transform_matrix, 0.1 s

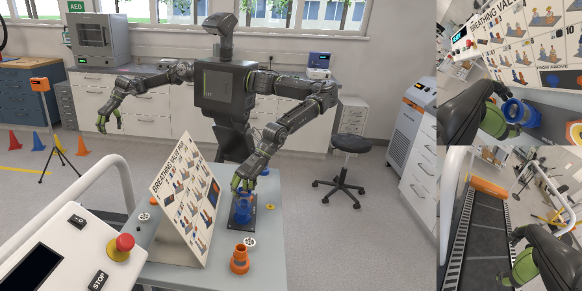R 454 -363 181, 1 3 -100, 99 -15 1, 64, tips 15 7 124, 24 86 126, 6 86 125, -10 41 66, -22 39 59. L 520 359 134, -2 1 -100, -90 43 2, 56, tips 16 -11 125, 24 -83 126, 6 -82 125, -10 -40 66, -21 -40 59. Base. Camera 1289 674 692, -79 -44 -43, -50 87 3
right matrix: 0.151 0.988 0.015 0.454 0.988 -0.151 0.029 -0.363 0.031 0.010 -0.999 0.181; gripper: 0.064; thumb: 0.015 0.007 0.124; index: 0.024 0.086 0.126; middle: 0.006 0.086 0.125; ring: -0.010 0.041 0.066; little: -0.022 0.039 0.059
left matrix: -0.426 -0.904 -0.016 0.520 -0.905 0.426 0.009 0.359 -0.001 0.018 -1.000 0.134; gripper: 0.056; thumb: 0.016 -0.011 0.125; index: 0.024 -0.083 0.126; middle: 0.006 -0.082 0.125; ring: -0.010 -0.040 0.066; little: -0.021 -0.040 0.059
base: 0.000 0.000 0.000

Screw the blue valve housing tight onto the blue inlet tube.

right matrix: 0.151 0.988 0.014 0.454 0.988 -0.151 0.031 -0.363 0.032 0.009 -0.999 0.181; ring: -0.010 0.041 0.065; little: -0.021 0.039 0.059
left matrix: -0.178 -0.984 -0.018 0.519 -0.984 0.178 0.004 0.358 -0.001 0.019 -1.000 0.135; middle: 0.006 -0.083 0.125
